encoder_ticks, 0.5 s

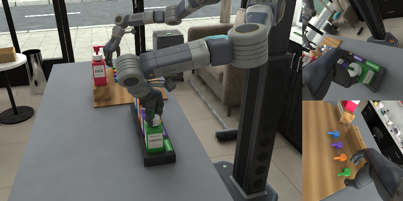R joints 69 64 -70 37 96 -73 -85, 495 -525 57, 0 0 -100, 74 68 0, 53, tips 15 13 124, 24 81 125, 6 81 125, -10 40 66, -22 39 59. L joints 45 83 -98 55 122 -97 -119, 485 278 148, 0 -1 -100, 61 79 -1, 34, tips 16 -21 124, 24 -71 125, 6 -70 125, -10 -43 55, -22 -42 51. Torso joints 645. Base. Camera 683 1043 627, -22 -86 -46, -96 26 -3
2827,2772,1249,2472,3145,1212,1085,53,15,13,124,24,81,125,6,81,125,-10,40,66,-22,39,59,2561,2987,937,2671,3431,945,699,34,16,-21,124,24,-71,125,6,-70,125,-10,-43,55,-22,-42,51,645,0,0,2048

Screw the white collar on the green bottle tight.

2827,2772,1249,2471,3146,1212,1084,53,15,13,124,24,80,125,6,81,125,-10,40,66,-21,39,59,2515,2994,926,2636,3407,889,600,20,16,-41,119,23,-61,122,6,-61,122,-10,-42,56,-21,-42,51,645,0,0,2048
